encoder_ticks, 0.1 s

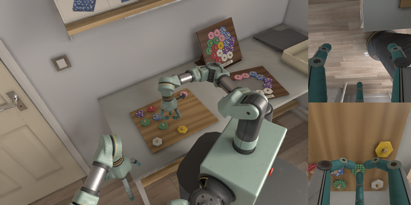R joints 82 40 -77 110 -136 125 82, 464 -182 862, -1 -1 -100, -56 83 0, 23, tips 0 -19 132, 17 10 133, -17 10 133. L joints 96 56 -75 127 -122 131 -64, 375 253 959, 0 0 -100, 0 -100 0, 142, tips 0 82 147, 71 -41 147, -71 -41 147. Torso joints 263. Base. Camera -57 435 1781, 51 -50 -70, -78 -61 -14
2984,2501,1174,3305,497,3465,2985,23,0,-19,132,17,10,133,-17,10,133,3145,2681,1197,3493,659,3536,1322,142,0,82,147,71,-41,147,-71,-41,147,263,0,0,2048

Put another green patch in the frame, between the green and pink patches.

2986,2424,1171,3238,482,3460,3013,23,0,-20,132,17,9,132,-16,10,132,3145,2681,1198,3494,659,3536,1323,142,0,82,147,71,-41,147,-71,-41,147,263,0,0,2048
